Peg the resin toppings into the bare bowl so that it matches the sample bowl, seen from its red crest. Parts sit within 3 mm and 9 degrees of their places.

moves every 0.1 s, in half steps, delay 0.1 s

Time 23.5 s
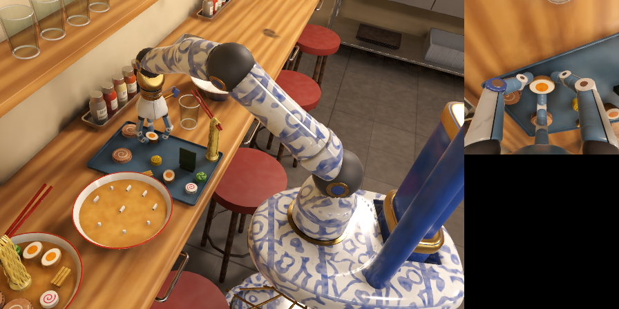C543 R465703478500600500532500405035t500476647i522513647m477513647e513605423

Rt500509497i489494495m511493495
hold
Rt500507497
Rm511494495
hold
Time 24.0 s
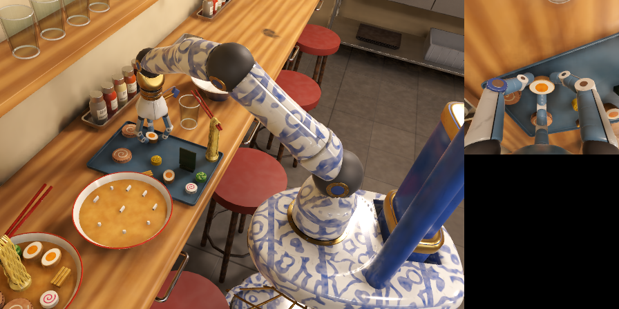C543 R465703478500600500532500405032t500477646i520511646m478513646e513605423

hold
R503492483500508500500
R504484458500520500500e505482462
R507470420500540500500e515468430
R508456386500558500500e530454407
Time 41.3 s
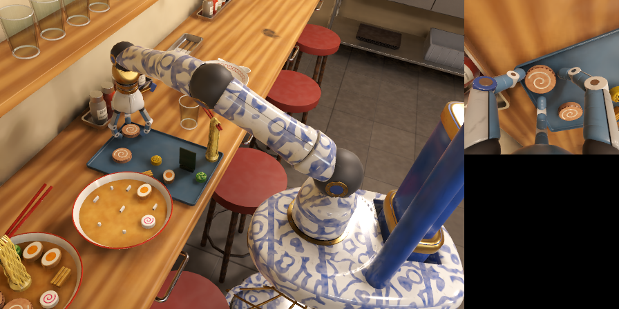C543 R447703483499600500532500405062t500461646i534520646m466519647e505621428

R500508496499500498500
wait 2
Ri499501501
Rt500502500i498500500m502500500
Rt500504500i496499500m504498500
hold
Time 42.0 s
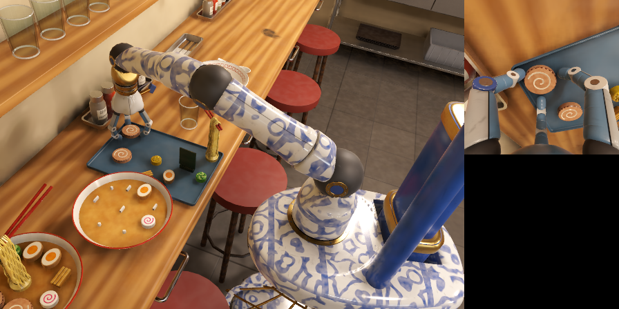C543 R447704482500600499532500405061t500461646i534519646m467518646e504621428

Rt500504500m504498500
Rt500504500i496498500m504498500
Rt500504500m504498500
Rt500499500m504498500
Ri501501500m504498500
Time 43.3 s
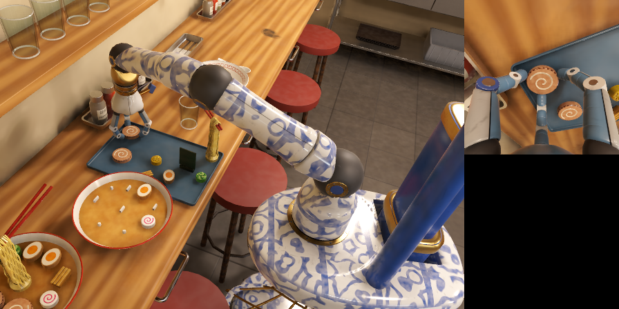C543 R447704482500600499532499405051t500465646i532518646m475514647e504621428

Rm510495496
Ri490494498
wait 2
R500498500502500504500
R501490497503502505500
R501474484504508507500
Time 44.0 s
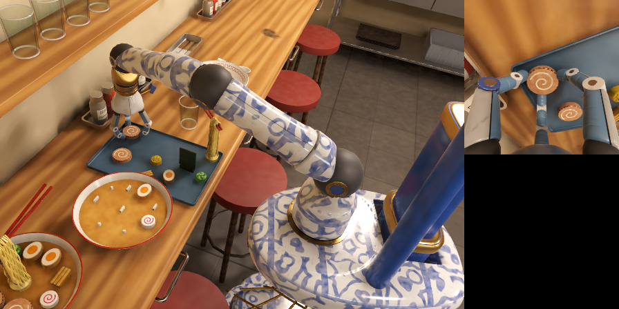C543 R447704482499600500532501405047t500467646i531518646m477514646e505621428

R502456463504516507500
R501436426500532504500e516448429
R500424393496546497500
R500422370496556493500
R501430361496560491500
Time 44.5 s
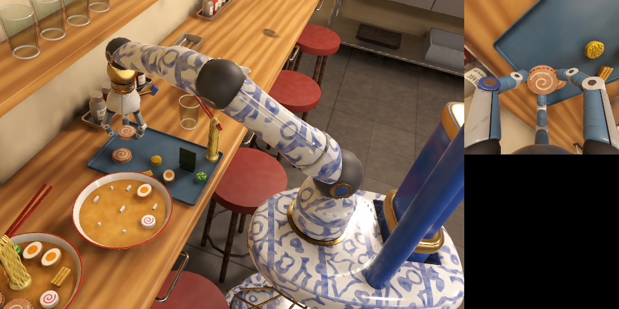C543 R447689464496600502505502400047t500467646i531517646m477514646e509609413

R501452359496560493500e524474408
R501474359498560496500e523484406
R500490357499562498500e526490409
R503496358499562498500e527496415
R503500358499560498500e527502420
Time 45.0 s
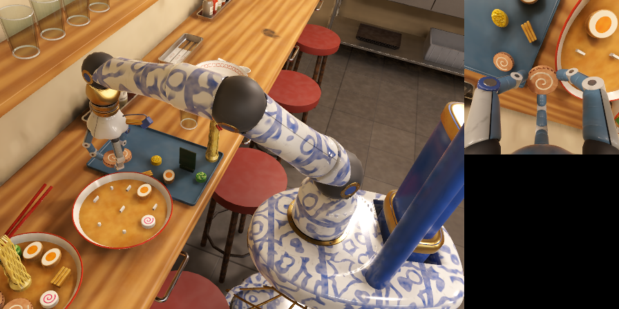C543 R447680426500600501450501413047t500467646i531517646m477514646e516601388

R502500360499560498500i490494497m508495497e526510422
R501500368498558501500e525514429
R502500378498552501500e523516437
R502502410499538498500e514514457
R501504444499524498500
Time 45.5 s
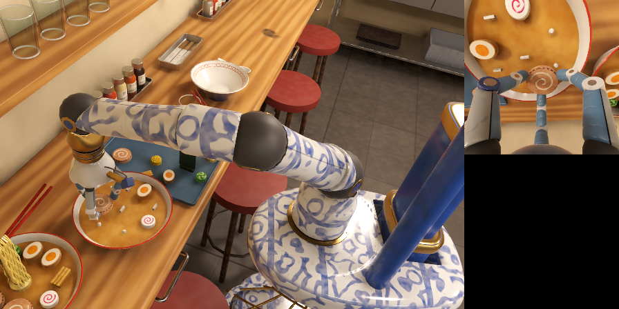C543 R448680391501600501414501449047t500467646i531517646m476513646e523603368

R500508478
R499512494
R500510500498500501500
R501508502
hold
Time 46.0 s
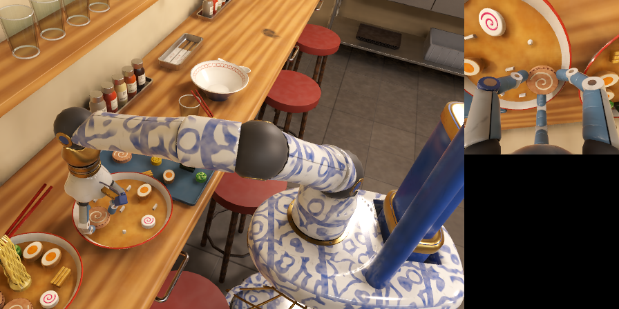C543 R448683387501600501410502456047t500467646i531517646m476513646e524605365

hold
hold
R500506500497500499500
R503514501496502500500
R503516501
R501510502
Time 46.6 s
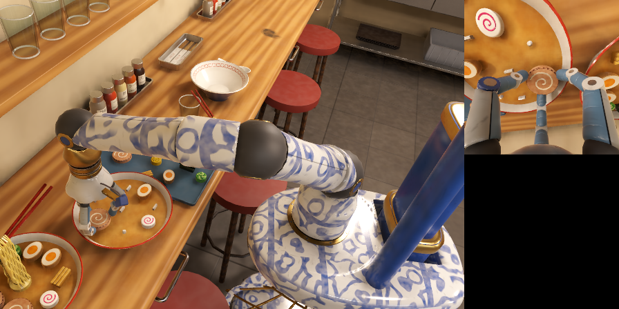C543 R448685387502600499410501456047t500467646i531517646m476513646e524605365

R500510500
R500510500
hold
R500502500
hold
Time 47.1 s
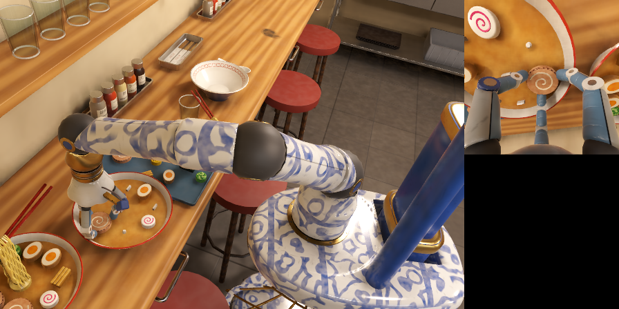C543 R448687387501600499410501456047t500467646i531517646m476513646e523606365

hold
R501502502t500506498i493495497m506497498
R501504502t500502499i497498499m502499499
R500504500t500499500i501500500m499500500
Rt500499500i501501500m499501500
R500498500t500498500i502501500m499501500
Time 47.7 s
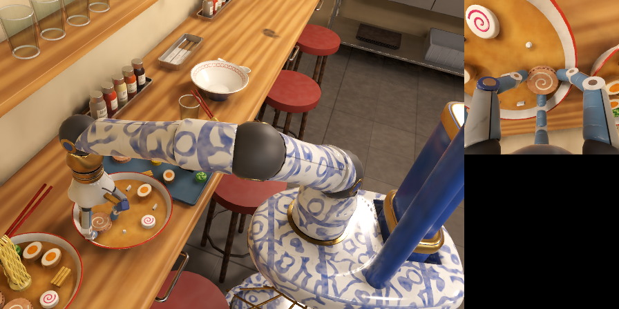C543 R448688387501600499410501456049t500466646i531518646m476514646e523606365

R500496500t500498500i502501500m498501500
R500492500t500497500i502502500m498501500
R500486500t500499500i501501500m495503500
R500474500i499500500m494503500
R502466504m495503500
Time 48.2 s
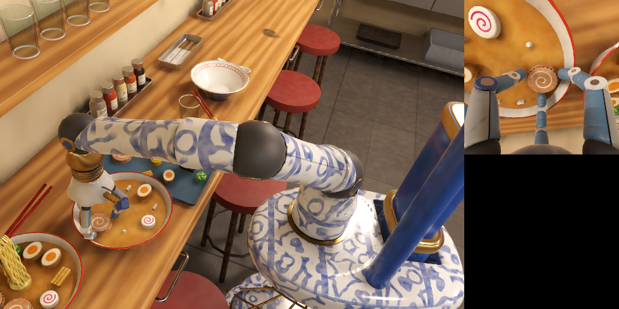C543 R448686387501600499410501456055t500463646i534519646m473515646e523605365

R512468514500508500500e510490502
R521476530500520500500
R542486557502536499500
R558492585502552499500
R570496601502564499500t500499500e521474507
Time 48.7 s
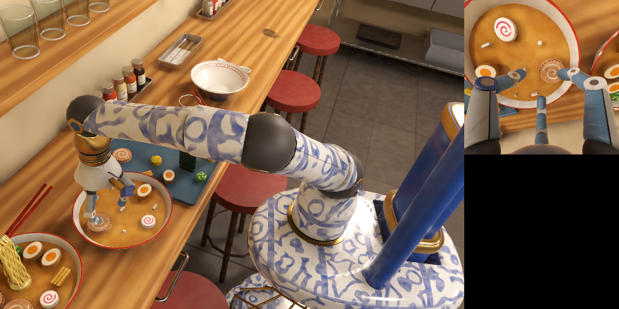C543 R453680393501600499405501470058t500463646i533519646m468518646e527601366

R576498608502568499500e517478507
R577498609502570499500e512482512
R577498611502570499500e505488515
R577498611502570499500e497492517
R578500609502570499500e488496521
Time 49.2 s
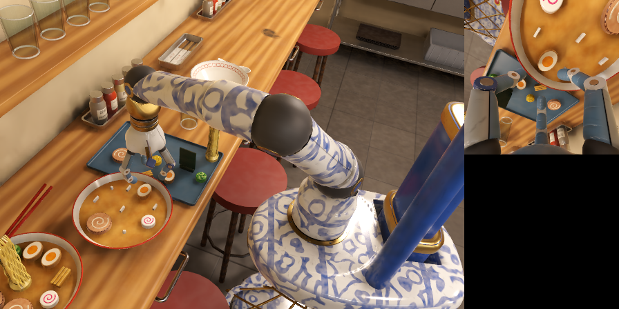C543 R473679421500600499405500531059t500462646i533519646m468518646e532595370

R575502606502568499500e481500525
R569504598502562499500e476506528
R549512572502544499500
R531518545504528498500
R514516520
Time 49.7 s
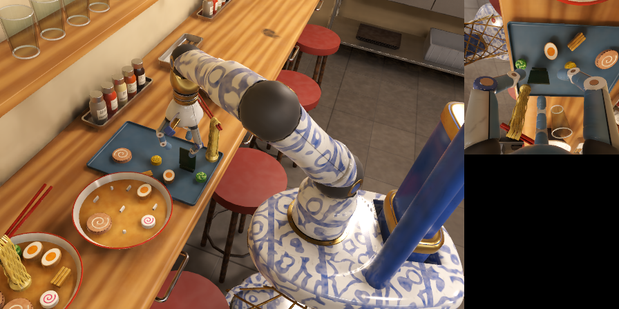C543 R491681446499600499436500577059t500462646i533519646m468518646e527595377

R505512506502504499500
hold
R500502500
hold
hold
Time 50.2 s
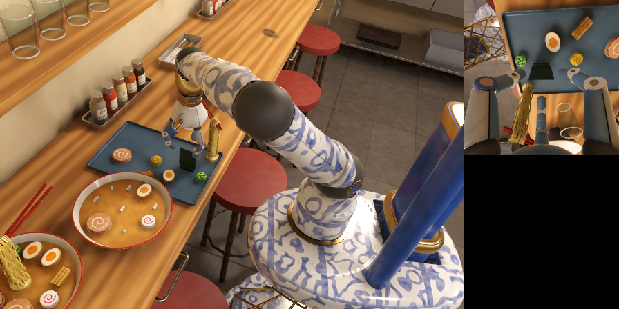C543 R493683449500600500441500580059t500462646i533519646m468518646e525596378

R500502500500498500500t500502500i498499500m502499500
R499506498t500508500i493496500m506496500
R502524499498498501500t500511500i490494500m510495500
R502542499t500511500i490494500m510495500
R500544500t500511500i490494500m510495500
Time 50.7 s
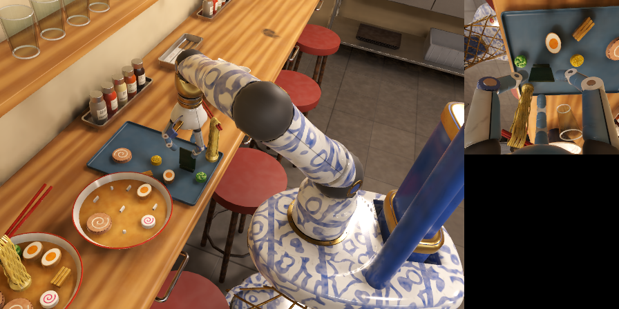C543 R493686448500600500440500580047t500469646i527516646m473516646e525596378

R500538500t500501500i499499500m501499500
R500526500t500504499i495497498m505497498e486514498
R500516500t500503500i497499500m502498500e489512496
R500508500m503498501e496504497
Rt500503500i498499501m502499501
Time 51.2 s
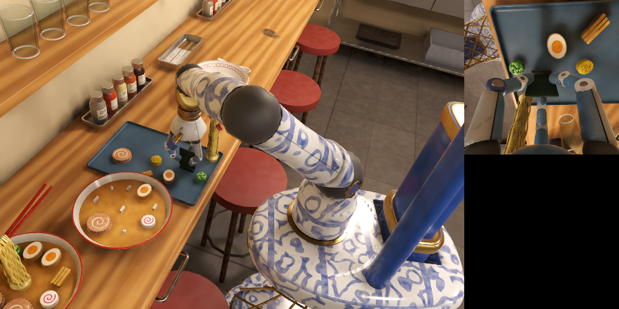C543 R493695448500600500439500580027t500478646i519511645m481511645e521599379

Rt500501500i500499500m501500500
Rt500504499i495497498m505497498
Rt500504500i497498500m504498500
hold
Rt500503501i498499501m502499501
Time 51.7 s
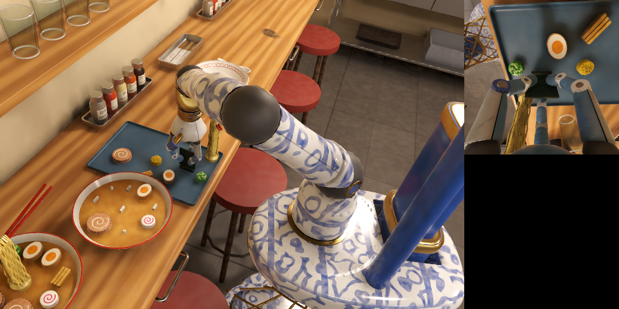C543 R493695448500600500439500580017t500484646i515508646m486509646e521599379

Rt500504501i497498501m503498501
Rt500504500i496498500m504497500
Rt500505500i496498500m504497500
Rt500505500i495497500m505497500
Rt500505500m505497500
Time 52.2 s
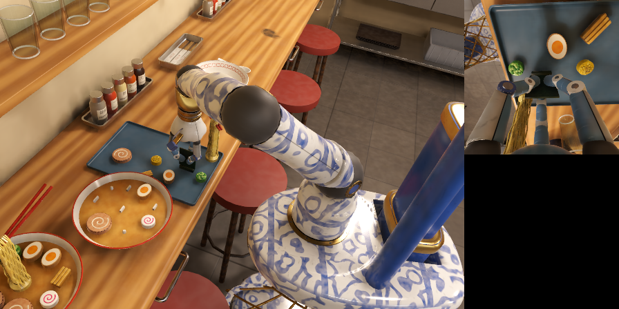C543 R493695448500600500439500580008t500489647i511506647m489506647e521599379

Rt500500499i495497500m501500500
Ri494497500m500500499
Rt500504498i496498498m506496497
Rt500509497i492496494m512493494
Rt500513495i488494491m517491491
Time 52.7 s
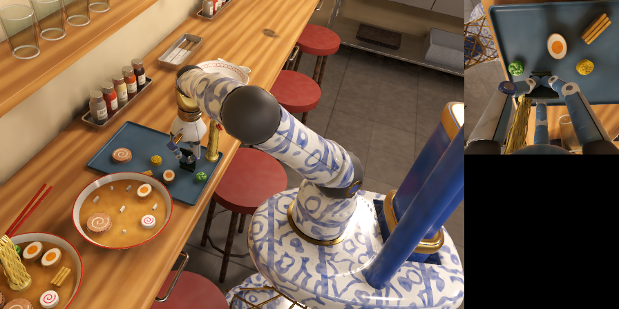C543 R493695448500600500439500580003t500491646i507503647m490505648e521599379

Rt500512494i486493490m517490489
hold
Rm516489490
Ri487494492
Rm515489490
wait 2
R500494500
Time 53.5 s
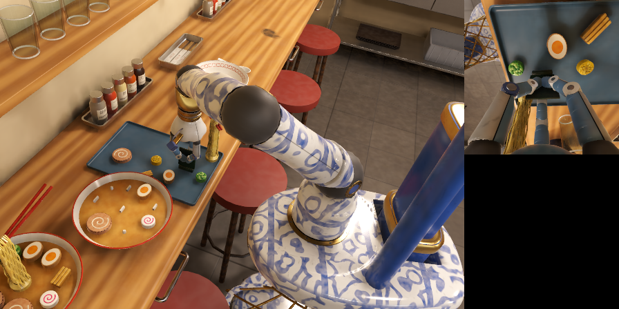C543 R493695448500600500439500580000t500493646i507503646m492506647e521599379

R499486498500498500500
R488472488500488500500
R471458472500474500500
R445438447502450499500
R420424424502428499500e536480478
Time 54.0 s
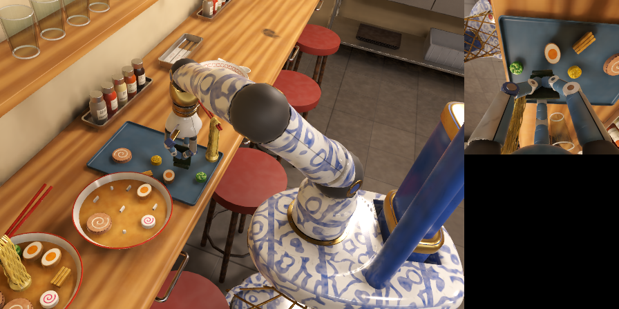C543 R488688444500600500429500570000t500493646i506503646m492506647e524597378

R404414409500414500500e529484486
R397416404500408500500
R396440402502406499500
R394470403500406500500
R397492406499410498500e460530504
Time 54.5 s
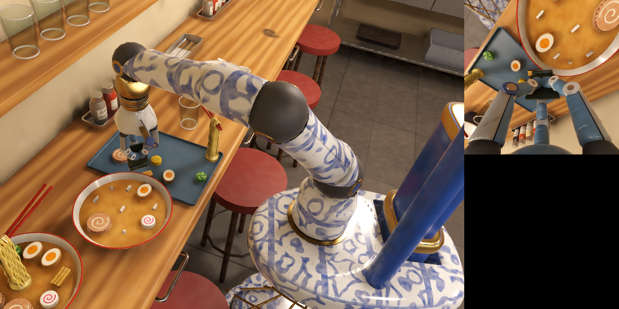C543 R462668420500600502400500497000t500493646i506503646m492506647e530593375

R409502416500418500500e456538502
R433514437498438501500
R458522460498462501500
R480524483498482501500
R493520495
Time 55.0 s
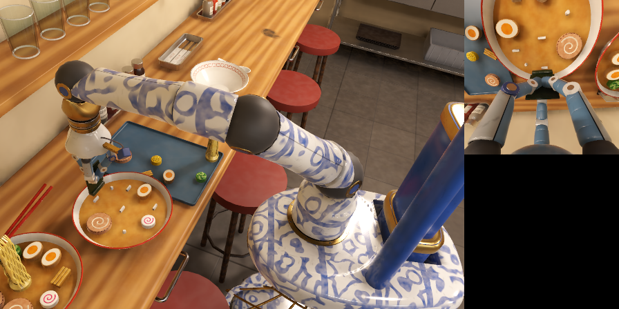C543 R444671404500600502417501444000t500493646i506503646m492506647e521601376

R498514501
R500508500
R500504500
hold
hold
R502502499502498504500
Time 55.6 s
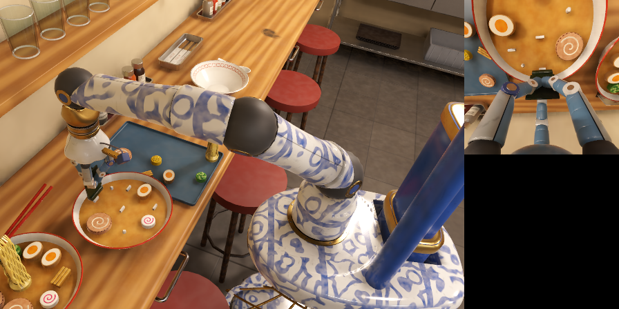C543 R443673403500600501418500443000t500493646i506503646m492506647e520602375

R502504499504498507500
R502508499
R500514500
R500514500
R500510500
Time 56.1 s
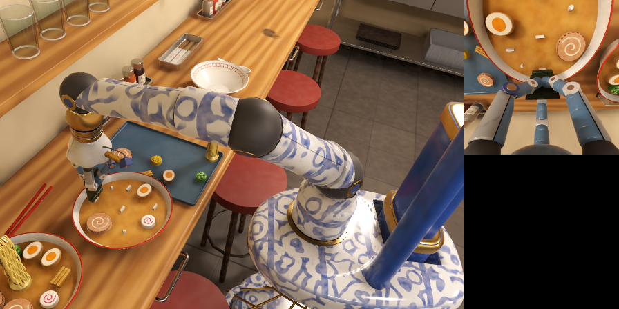C543 R444675403497600503418499442000t500493646i506503646m492506647e521602374

R500510500
R500510500
R500506500
Rt500510495m515488490
hold
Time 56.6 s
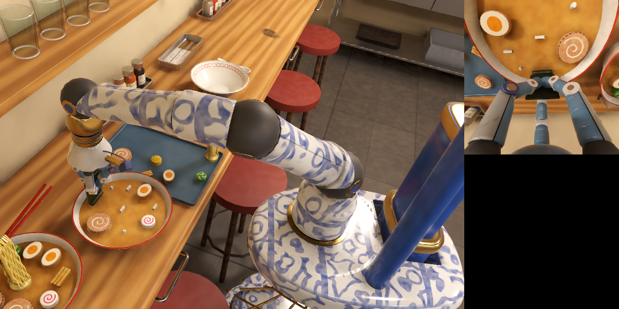C543 R444678403497600503418499442000t500493646i506503646m492506647e521602374

hold
R500504500t500505497i493497496m508494495
R500506500t500500499i499500500m501500500
Rt500499500i501501500m499501500
Rt500499500i501501500m499501500
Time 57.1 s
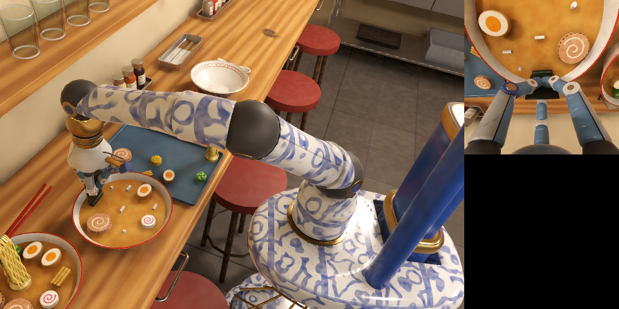C543 R443679403497600503418499442001t500492646i507503646m491506648e521603374

Rt500498500i502501499m499501499
Rt500497500i502501500m498501500
Rt500494500i504503500m497501499
R501498502
R500492500t500497500m499500499
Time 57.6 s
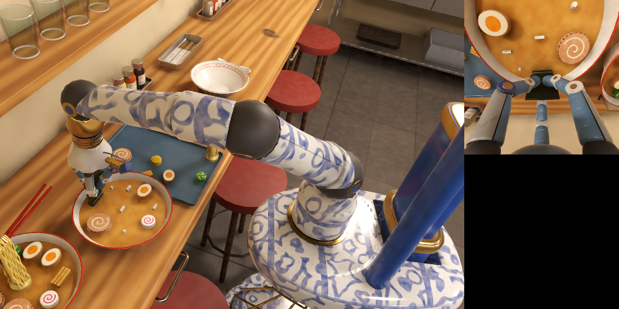C543 R443679403497600503418499442010t500487646i510505646m488508647e521603374

R500484500
R502472499
R502462499e507492501
R500452500e507492501
R502450504
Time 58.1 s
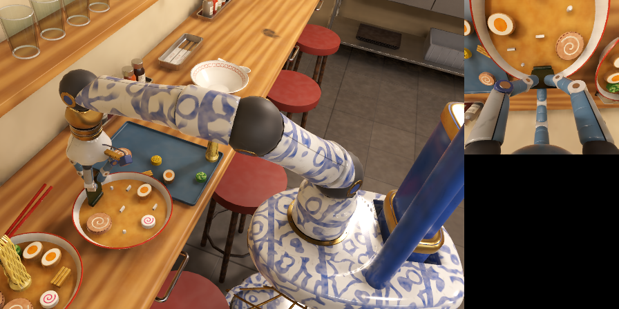C543 R444672403497600503418499442013t500486646i512507646m487508647e522601374

R512466519500502500500
R524488539500504500500
R549514576497506499500
R568538609496508497500e512476528
R578568626497510495500e498488532
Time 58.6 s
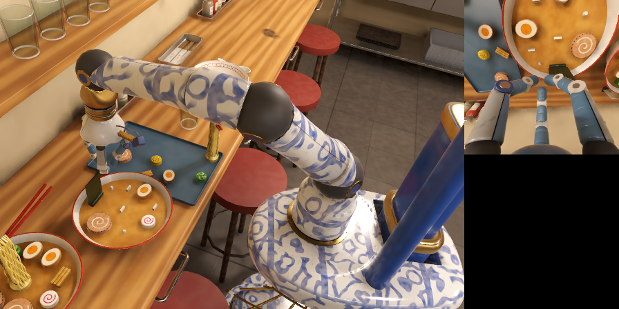C543 R451669415497600501416498445013t500486646i512507646m487508647e525596377

R576592621499512494500e485500537
R559598591e475512530
R539590556501504497500e471520519
R518568527e476520510
R506548508500502500500e483516502
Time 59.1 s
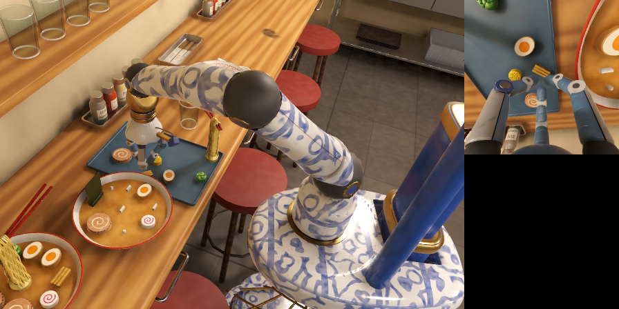C543 R467692438500600500413500451013t500486646i512507646m487508647e521596386

R501528502
R500514500
R500506500
hold
hold
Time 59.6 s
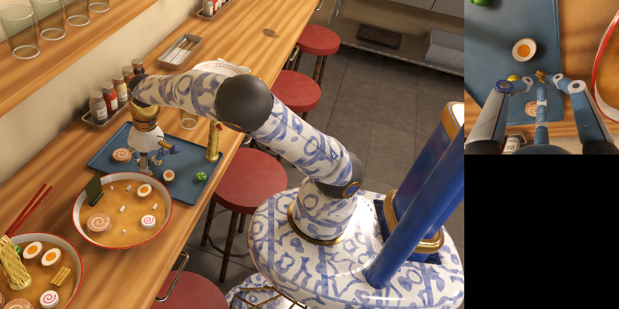C543 R467697439500600500413500451013t500486646i512507646m487508647e518599386

hold
R500500500t500494500i505503500m495502500
Rt500489500i510506500m491505500
R501502502
R501504502502500499500
R501516502
R500528500
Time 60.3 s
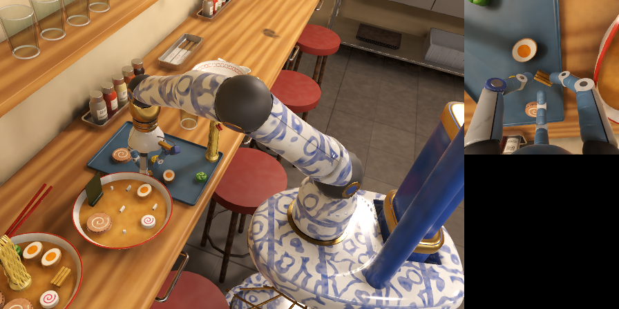C543 R467698439500600500413500451033t500475646i521512646m479512647e518599386

R500530500
R500522500
hold
R500502500
hold
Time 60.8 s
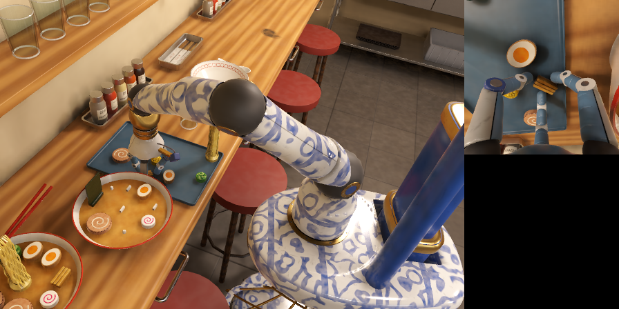C543 R467704439500600500413500451035t500475646i522513646m478513647e516602387

hold
Rt500504500i496498500m505497500
hold
Rt500504500i496498500
Rt500504500i496498500m505497500
Rt500504500i496498500m505497500
